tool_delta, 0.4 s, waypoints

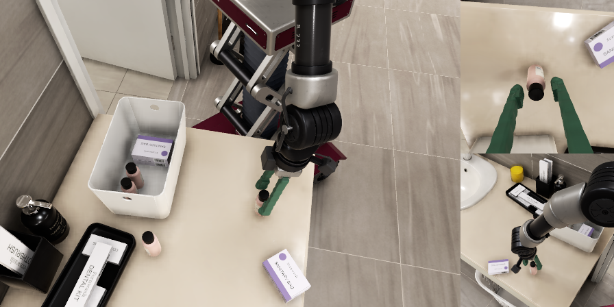R 76 719 364, -20 98 0, 7 1 -100, 44. Camera 794, 0 83 55, 100 0 0

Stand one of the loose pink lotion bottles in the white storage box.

R502501520499500500494
